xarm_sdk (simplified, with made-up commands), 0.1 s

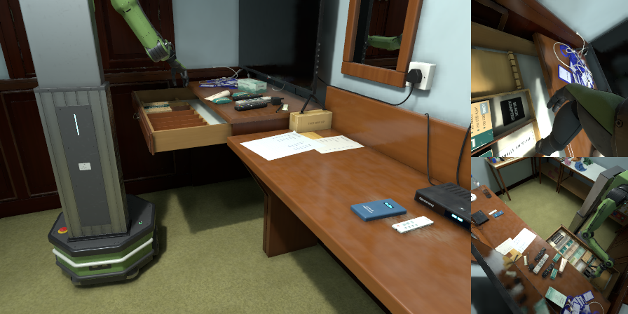R 427 -438 848, -37 -7 -93, 67 -71 -21, 65, tips 15 5 125, 24 86 125, 6 86 125, -10 40 66. Base. Camera -1567 -406 1226, 90 -16 -39, -18 -98 0
arm.set_servo_cartesian([427.0, -438.2, 848.3, -167.3, 17.9, 47.2])
arm.set_gripper_position(580)
arm.move_thumb(15.1, 5.3, 124.6)
arm.move_index(23.7, 85.8, 125.3)
arm.move_middle(6.1, 85.8, 124.9)
arm.move_ring(-9.9, 40.1, 66.2)
base.move(0.0, 0.0, 0.0)

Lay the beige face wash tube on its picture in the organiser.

arm.set_servo_cartesian([421.0, -465.8, 859.2, -167.4, 19.0, 33.7])
arm.set_gripper_position(532)
arm.move_thumb(15.1, 9.3, 124.6)
arm.move_index(23.7, 84.7, 125.3)
arm.move_middle(6.2, 84.1, 124.9)
arm.move_ring(-10.4, 39.8, 66.1)
base.move(0.2, 0.0, 0.0)
